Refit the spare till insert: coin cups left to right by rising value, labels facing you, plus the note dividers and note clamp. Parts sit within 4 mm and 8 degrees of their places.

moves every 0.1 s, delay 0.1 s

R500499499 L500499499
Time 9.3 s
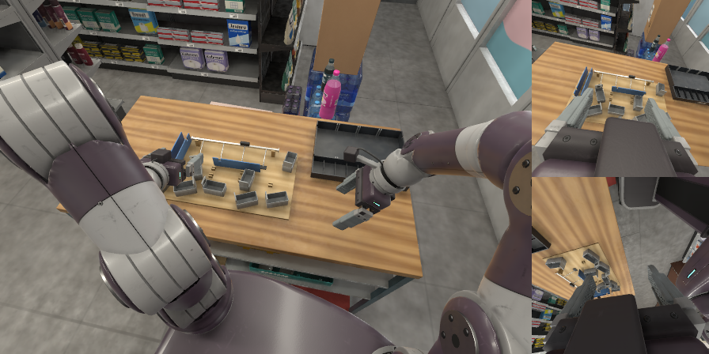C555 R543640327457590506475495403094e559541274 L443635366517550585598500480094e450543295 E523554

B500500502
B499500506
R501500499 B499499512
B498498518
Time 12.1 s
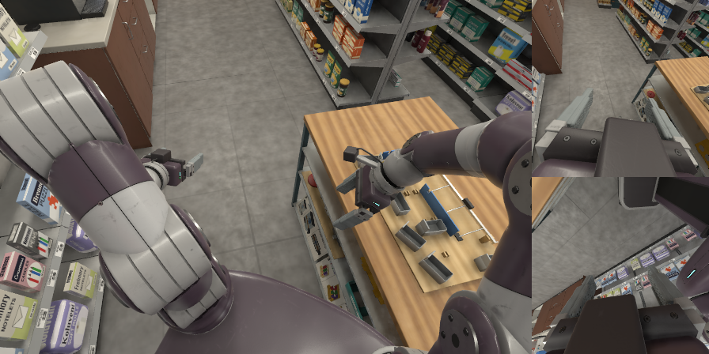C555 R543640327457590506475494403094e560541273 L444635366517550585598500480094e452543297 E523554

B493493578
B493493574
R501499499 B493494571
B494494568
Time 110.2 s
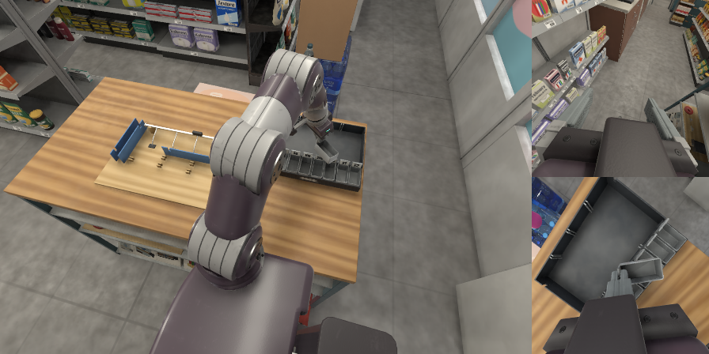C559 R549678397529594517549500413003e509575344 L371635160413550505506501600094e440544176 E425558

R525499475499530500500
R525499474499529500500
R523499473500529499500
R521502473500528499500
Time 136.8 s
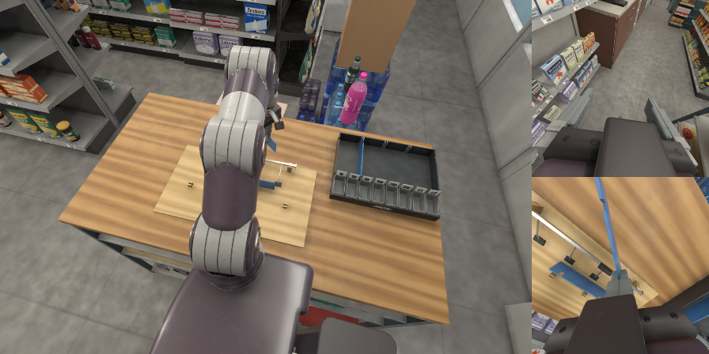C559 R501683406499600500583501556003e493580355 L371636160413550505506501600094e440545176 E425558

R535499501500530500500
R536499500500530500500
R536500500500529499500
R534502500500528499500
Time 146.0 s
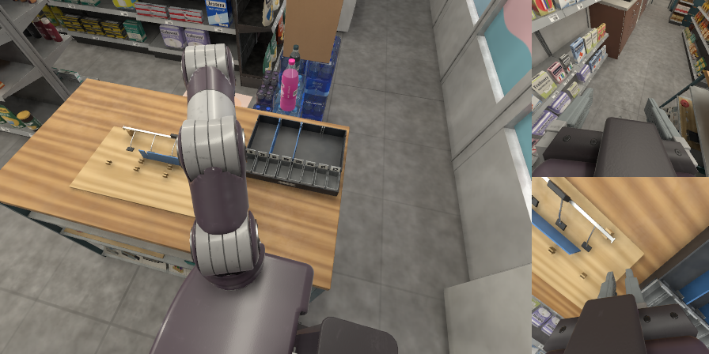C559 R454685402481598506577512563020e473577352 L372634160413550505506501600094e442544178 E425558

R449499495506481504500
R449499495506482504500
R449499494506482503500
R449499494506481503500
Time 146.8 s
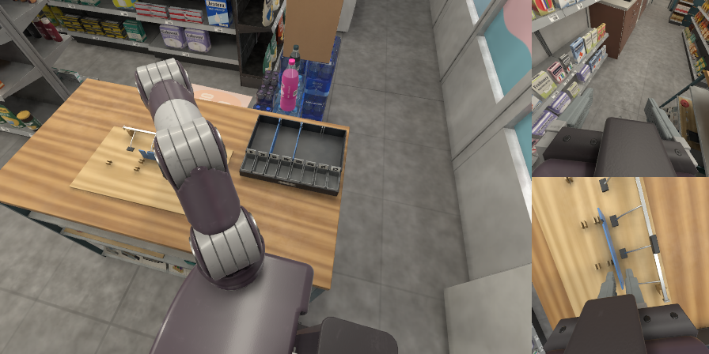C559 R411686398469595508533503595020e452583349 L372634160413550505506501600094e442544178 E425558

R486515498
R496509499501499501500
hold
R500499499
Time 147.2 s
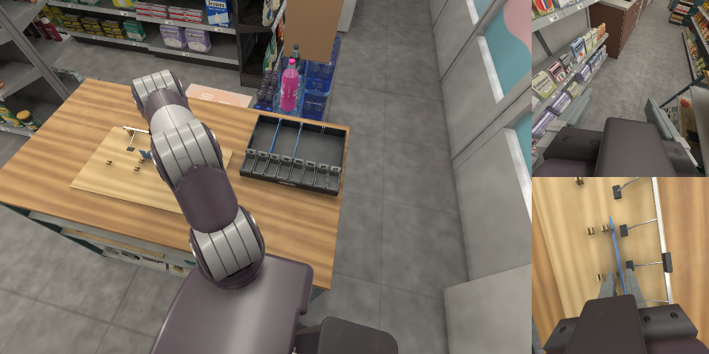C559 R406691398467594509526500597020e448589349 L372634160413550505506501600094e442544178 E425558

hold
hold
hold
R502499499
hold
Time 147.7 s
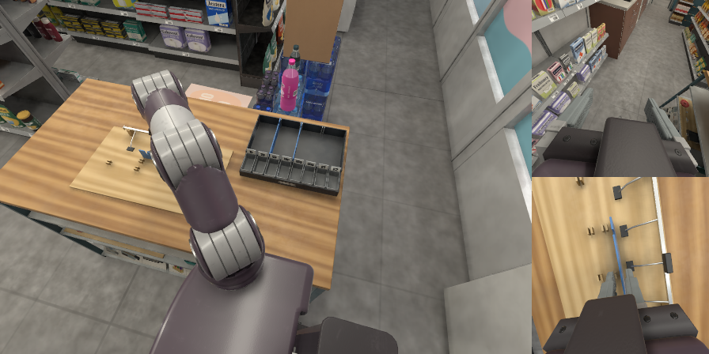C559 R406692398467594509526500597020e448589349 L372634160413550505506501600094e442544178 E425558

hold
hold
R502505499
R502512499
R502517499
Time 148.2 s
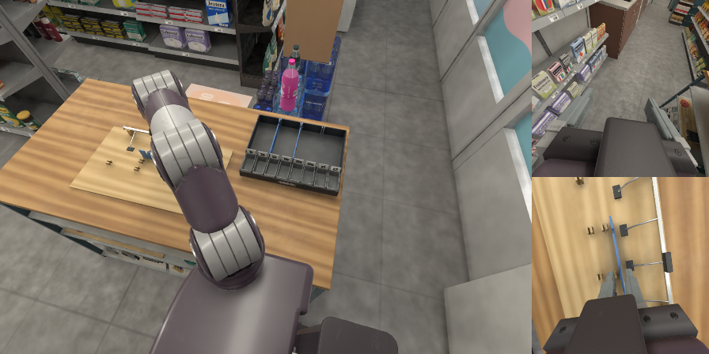C559 R406692398467594509526500597020e448590349 L372634160413550505506501600094e442544178 E425558

R502518499
R502516500
R502512499
R501507499
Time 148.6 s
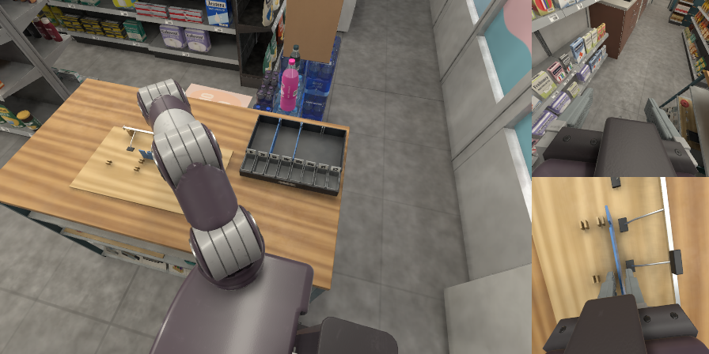C559 R407700398467594509526500597020e448596350 L372634160413550505506501600094e442544178 E425558

R500503499
R500501499
R501500499
hold
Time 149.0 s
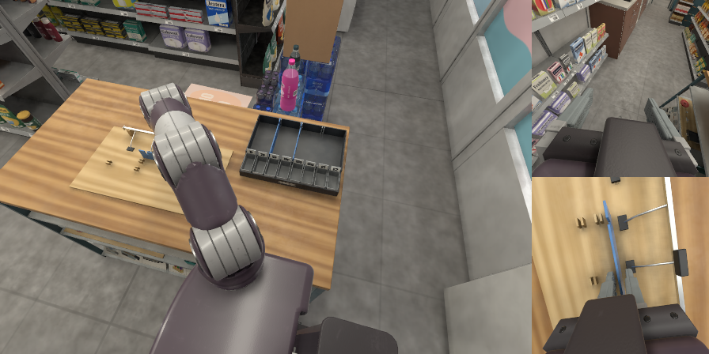C559 R406703398467594509526500597020e447598351 L372634160413550505506501600094e442544178 E425558

R501499499500500500480
hold
hold
hold
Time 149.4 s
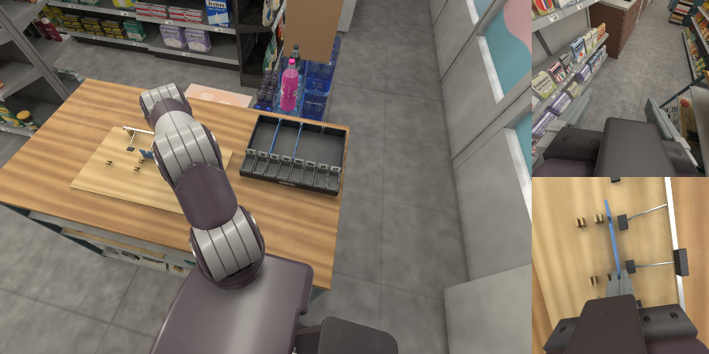C559 R407703398467594509526500597003e447598351 L372634160413550505506501600094e442544178 E425558

R500494499
R500484499
R501470500
R501455499
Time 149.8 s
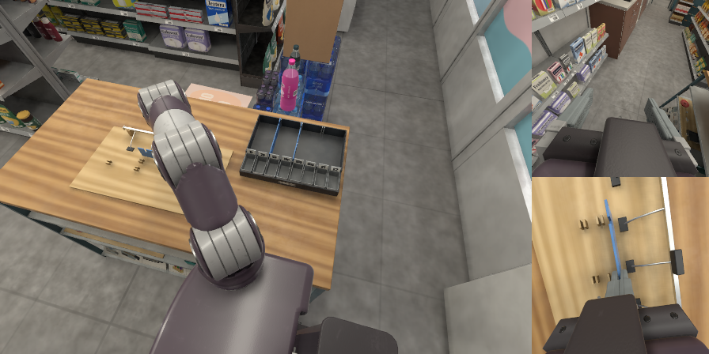C559 R407699397467594509526500597003e448596350 L372634160413550505506501600094e442544178 E425558

R511453499500503500500
R528461501500508499500
R544475503500512500500
R554488503499515500500
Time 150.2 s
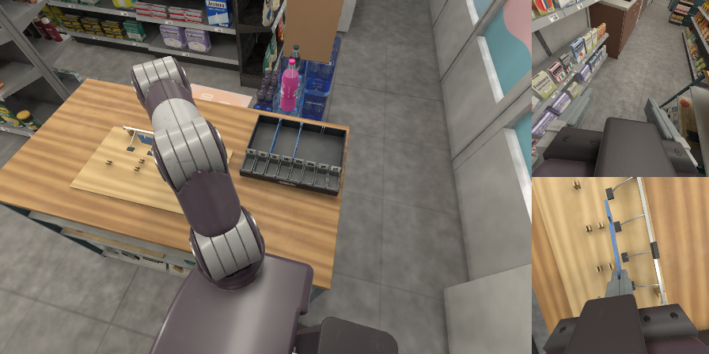C559 R414682398468594512533499594003e452580347 L372634160413550505506501600094e442544178 E425558

R558497503499518499500
R558499503500519499500
R558499503500518499500
R558499503500518499500
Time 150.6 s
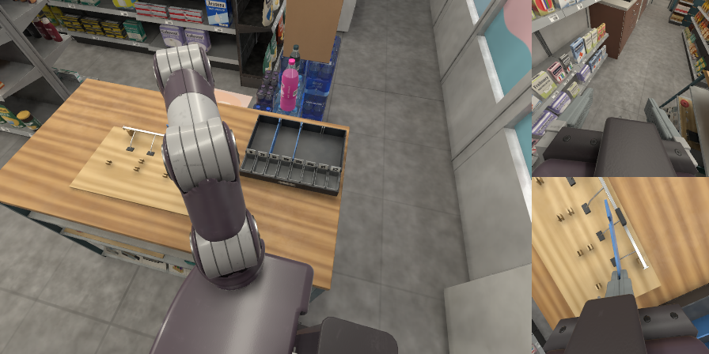C559 R438680400471594520556500583003e464573345 L372634160413550505506501600094e442544178 E425558

R558500503500518499500
R558500503500519500500
R558500503500519500500
R558499504500518499500
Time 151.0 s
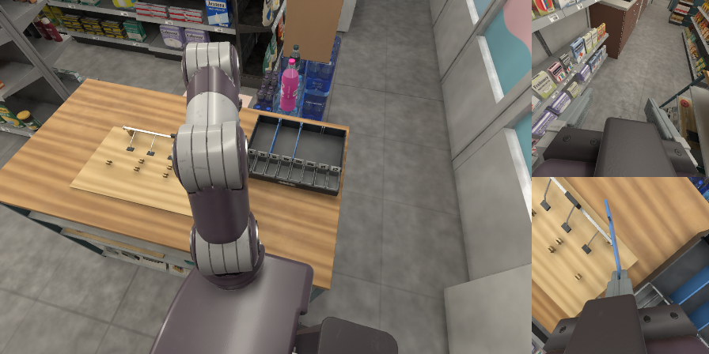C559 R462680401477594527576500565003e476571344 L371634160413550505506501600094e442544178 E425558

R558500503500518499500
R558500502500519499500
R558499502500519499500
R558499503500518499500
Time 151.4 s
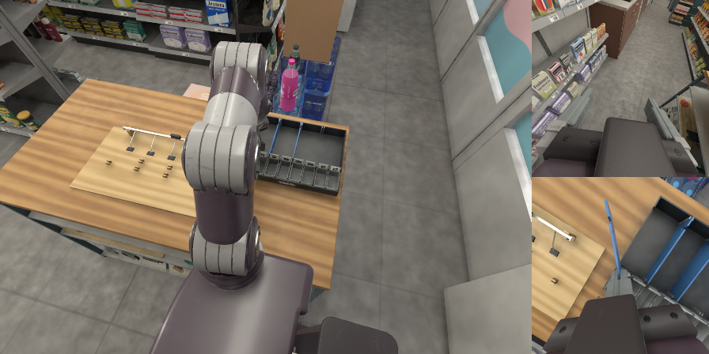C559 R487680403485594531590500543003e488571343 L371634160413550505506501600094e442544178 E425558

R558500503500518499500
R558500502500519499500
R557499502500519500500
R558499503500519500500
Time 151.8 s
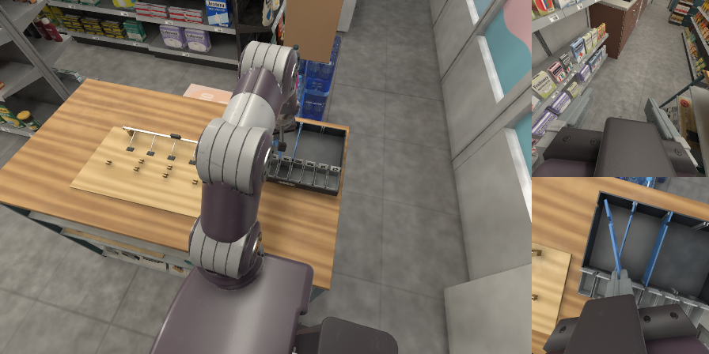C559 R511680404494594534599500517003e499571343 L371634160413550505506501600094e442544178 E425558

R558499503500518499500
R558499503500518499500
R556502502500518499500
R554505502501518499500
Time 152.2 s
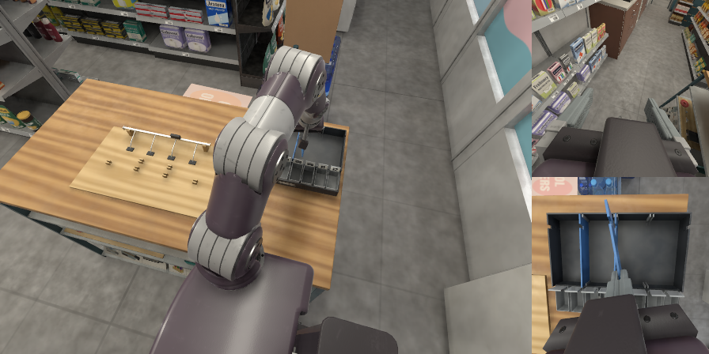C559 R535680405502594534600501491003e510574344 L371634160413550505506500600094e442544178 E425558

R543509501501514499500
R525513500500508499500
R510511500
hold
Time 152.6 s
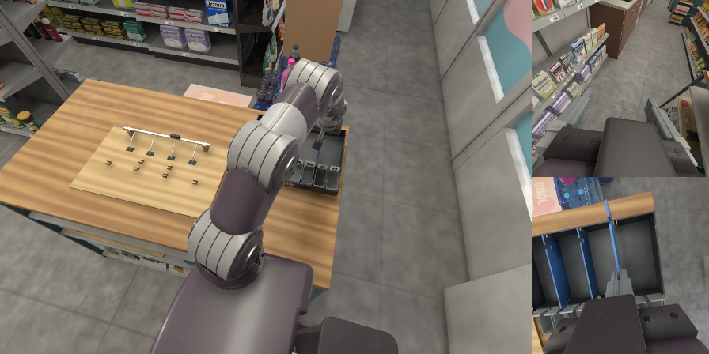C559 R550685405508594533597500475003e518581345 L371634160413550505506501600094e441544178 E425558

R500500499
hold
hold
hold
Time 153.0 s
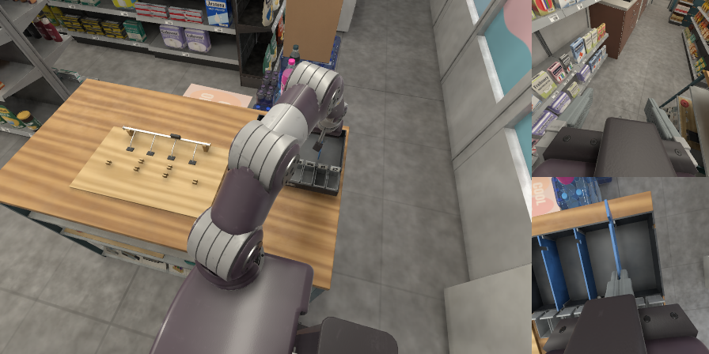C559 R551686406509594533597500474003e519582345 L371634160413550505506501600094e442544178 E425558

hold
R498499499
hold
R498498499
hold
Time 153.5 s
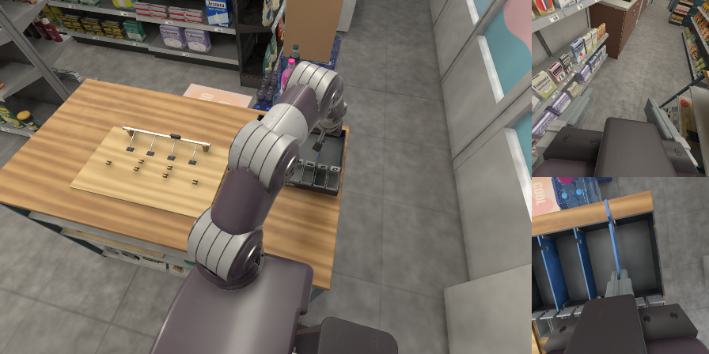C559 R551686405509594533597500474003e519582345 L371634160413550505506501600094e442544178 E425558

hold
R499505498
R499511497501501500500
R499512497
R499509498
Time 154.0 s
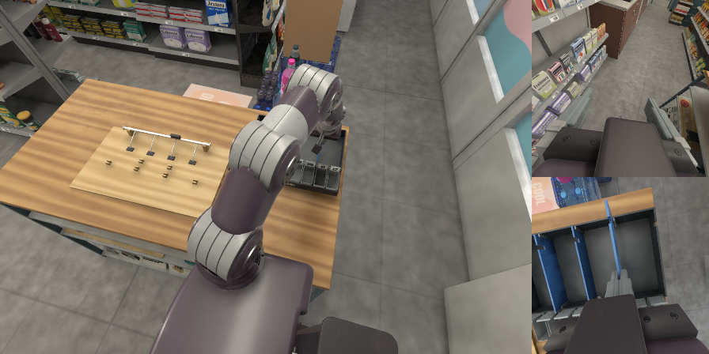C559 R551689405509594533596500474003e519584345 L371634160413550505506501600094e442544178 E425558

R499508499
R499508500
R499507500
R499507501
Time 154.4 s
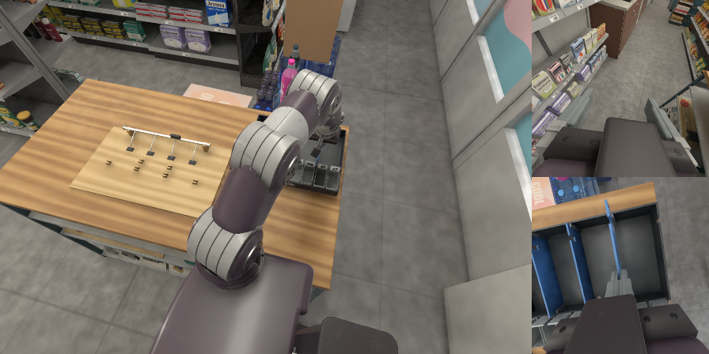C559 R550693405509594534597500474003e520587346 L371634160413550505506501600094e442544178 E425558

R500508501
R499511500
R499513499
R499513499
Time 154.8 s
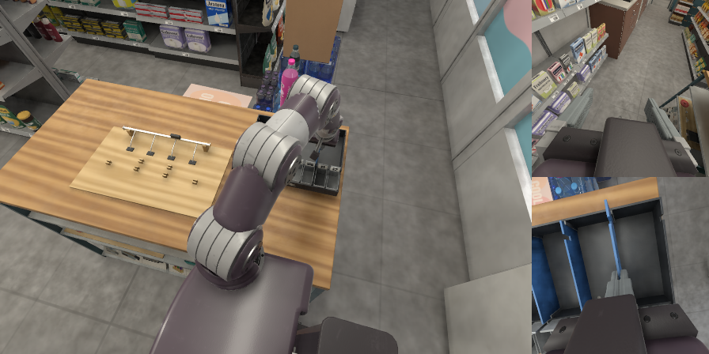C559 R551698405509594534597500474003e520591347 L371634160413550505506501600094e442544178 E425558

R499511499
R499508499
R499505499
R499503499
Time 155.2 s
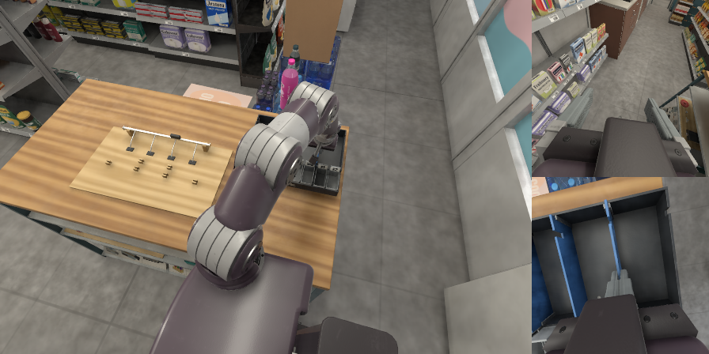C559 R551703405509594533597500474003e521595348 L371634160413550505506501600094e442544178 E425558

R499501499
hold
hold
R499499500500500500511
R499497500
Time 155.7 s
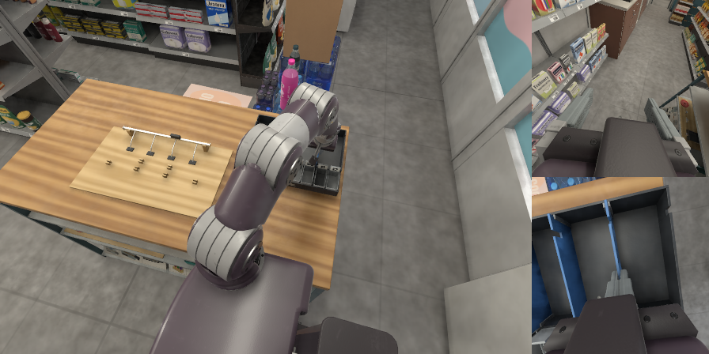C559 R551703405509594533597500474003e521596348 L371634160413550505506501600094e442544178 E425558

R499487500501501500500
R498475500501501500540
R493462501501500500540
R485457503500500500512
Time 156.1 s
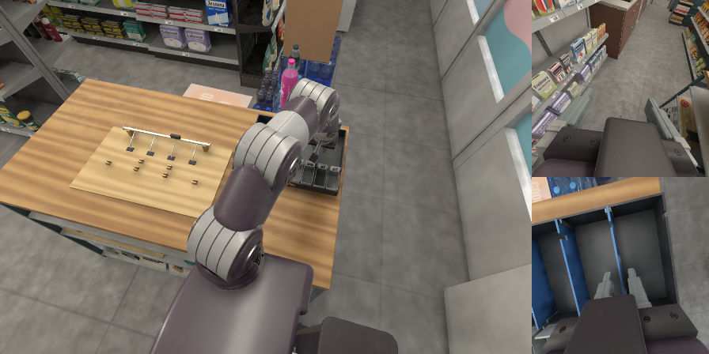C559 R550698405509594534596500473044e520592347 L371634160413550505506501600094e441544178 E425558

R470467510500500500500
R456482516501500500500
R449493519501499499500
R448497519502499499500
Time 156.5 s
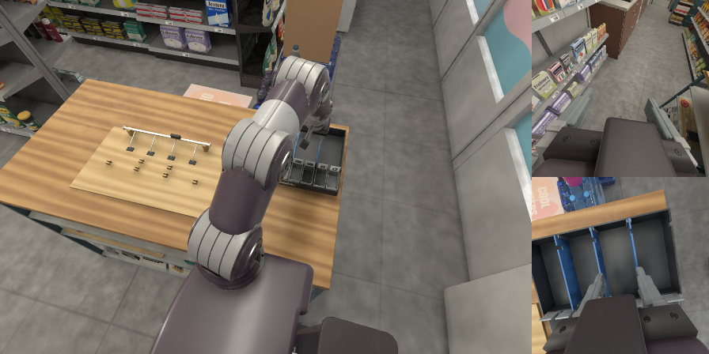C559 R539685410509593535596501473056e512580348 L371634160413550505506500600094e442544178 E425558

R447499518
R447498517502500500500
R447499515502500500500
R446499514502500500500
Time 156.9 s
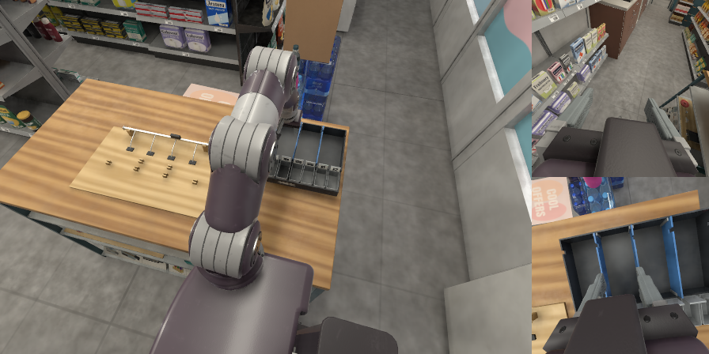C559 R517684418511592537596499473056e499579353 L371634160413550505506501600094e442544178 E425558

R446499513502500500500e468502506
R446499511502500500500
R446499508502500501500
R447498507502500501500
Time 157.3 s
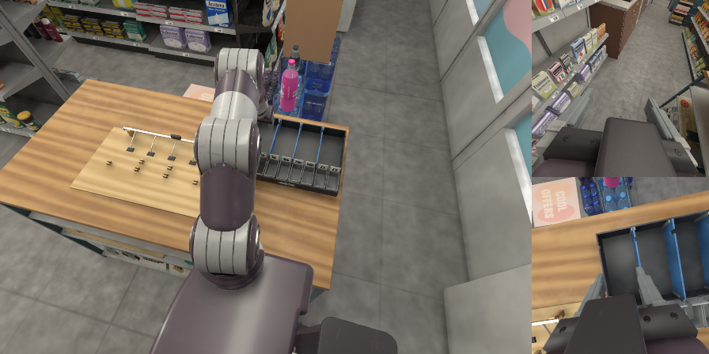C559 R494685424512591539596499473056e485581355 L371635160413550505506501600094e441544177 E425558

R446498505502500500500
R446499503502500500500
R446499501502499500500
R447499500502499500500
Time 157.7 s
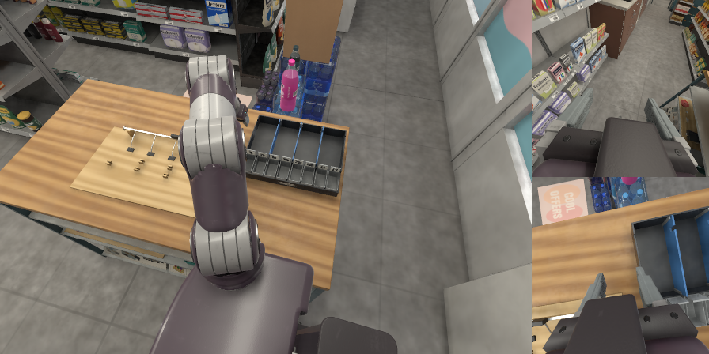C559 R471685427512590542596500473056e471584354 L372635160413550505506501600094e442544177 E425558

R447499498502500500500
R446499496502500500500
R446499495503499500500
R447499494
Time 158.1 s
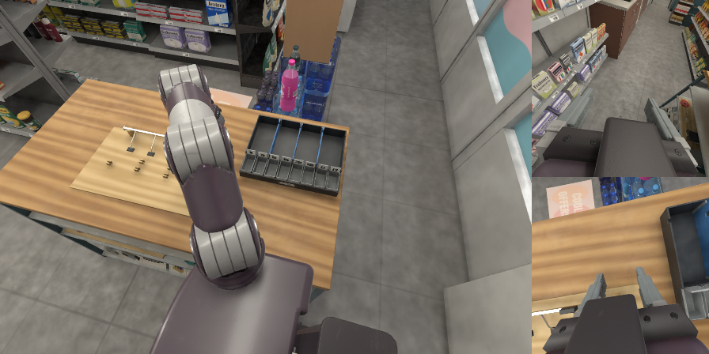C559 R448685427513589544596500473056e457589352 L372635160413550505506501600094e442544177 E425558

R447498492502500500500
R448499492502500499500
R450505491502500500500
R455510491502500500500
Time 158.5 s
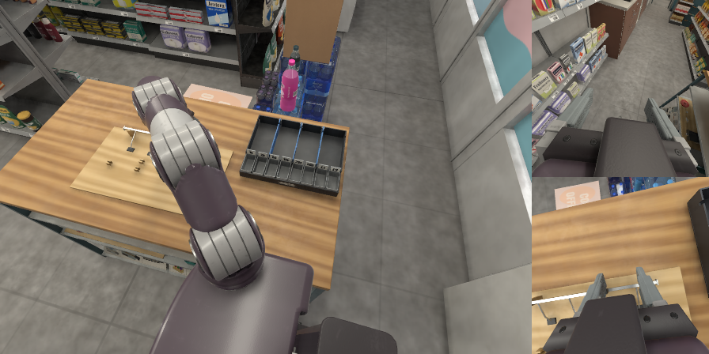C559 R425685425514587547596499473056e445594349 L372635160413550505506501600094e442544178 E425558

R470514494
R487515498
R497509499
R501502499501499501500
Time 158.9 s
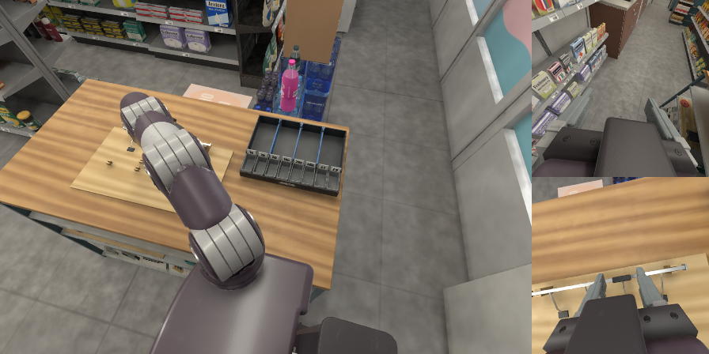C559 R411691423514587548596499473056e437604347 L372635160413550505506501600094e442544178 E425558

R502499499
hold
hold
hold
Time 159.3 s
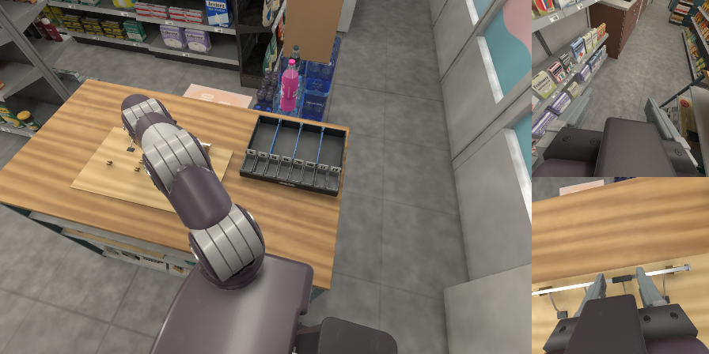C559 R411692423513586549596500474056e437605347 L372635160413550505506501600094e442544178 E425558

hold
R502498500
hold
hold
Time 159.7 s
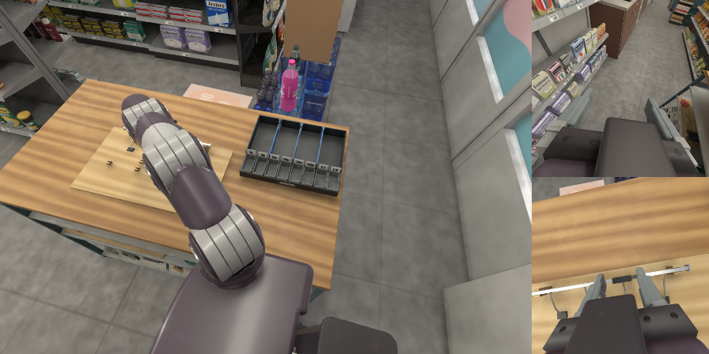C559 R411692423513586549596500474056e437605347 L372635160413550505506501600094e442544177 E425558

hold
R500503497
R500508496
R500512496499500500500
R500513497
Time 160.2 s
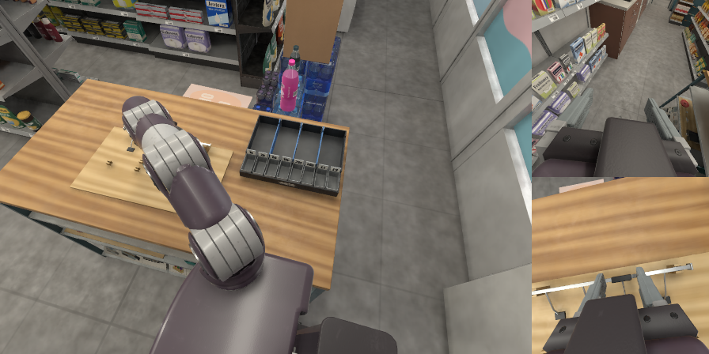C559 R411694422513586549596500474056e437606347 L372635160413550505506501600094e442544178 E425558

R500512498
R501509499
R501505499
R501502499
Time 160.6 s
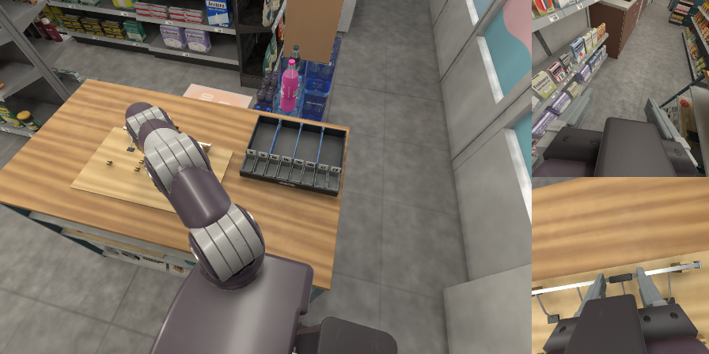C559 R411699422513587548596500473056e437610347 L372635160413550505506501600094e442544177 E425558

hold
hold
R501499499500500500460
R501499499500500500460
R501498499500500500460
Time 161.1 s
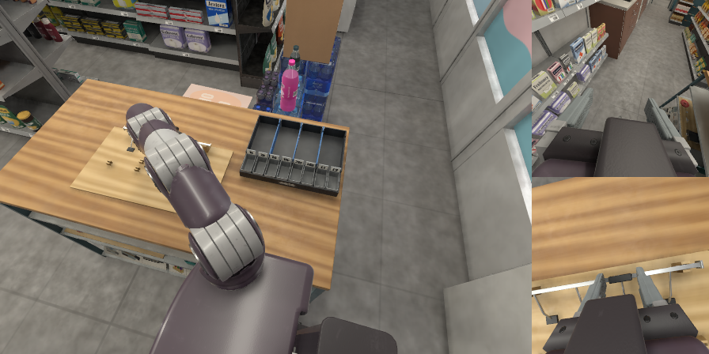C559 R411700422513587548596500473051e437611347 L372635160413550505506501600094e442544177 E425558

R501498499500500500490
R501497499501500500490
R501489499501500500490
R501477499
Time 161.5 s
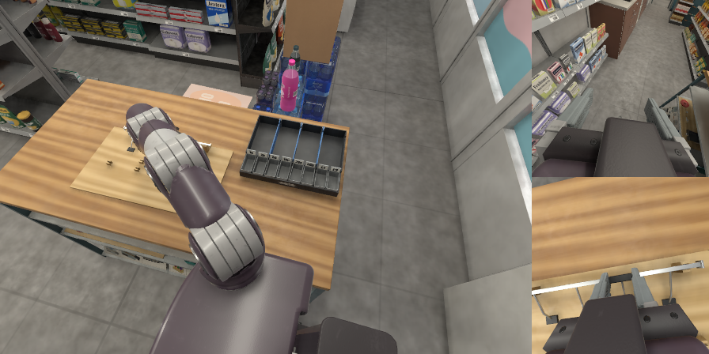C559 R411700421513587548596500474039e437611347 L372635160413550505506501600094e442544177 E425558

R500462499
R503451500
R517455505
R534466510
